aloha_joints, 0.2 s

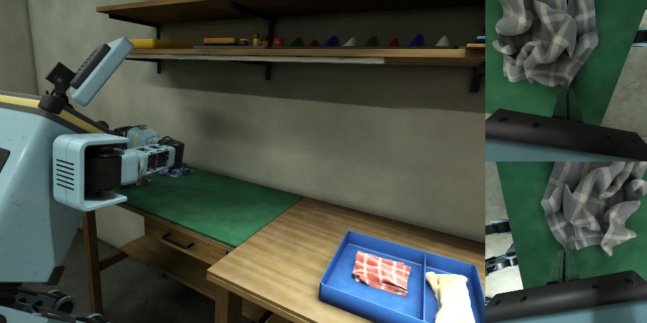R joints 117 -6 -85 80 80 -94 -17, 477 114 39, 7 1 -100, 98 19 7, 2. L joints 117 60 -84 115 85 -89 -44, 485 288 39, 5 -1 -100, -99 15 -6, 2. Torso joints 324. Base. Camera -425 -947 513, 85 46 -27, 49 -87 5
[2.034, 1.041, -1.469, 1.998, 1.489, -1.559, -0.768, 0.02, 2.041, -0.096, -1.485, 1.389, 1.390, -1.632, -0.289, 0.02, 0.324, 0.000, 0.000, 0.000]

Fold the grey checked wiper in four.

[2.042, 1.040, -1.461, 1.997, 1.500, -1.572, -0.768, 0.03, 2.049, -0.097, -1.477, 1.389, 1.397, -1.642, -0.290, 0.02, 0.324, 0.000, 0.000, 0.000]
